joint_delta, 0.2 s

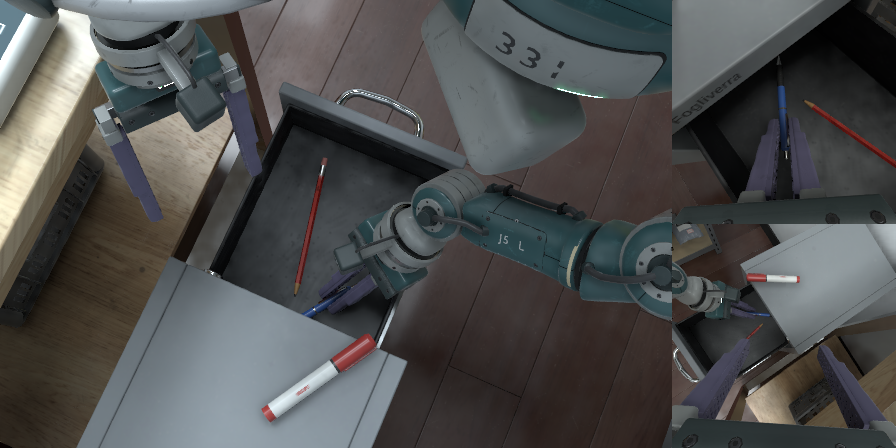R joints -36 90 40 143 -95 67 1, 280 -217 310, 35 27 -90, 78 -62 12, 80. L joints 48 -3 -118 72 9 -49 -93, 296 -93 22, 47 -33 -82, -58 -81 0, 10. Torso joints 400. Camera 388 -40 965, -18 -9 -98, -40 91 -1

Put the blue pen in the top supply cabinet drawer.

R500500500500500499500500 L492485499461504522494490
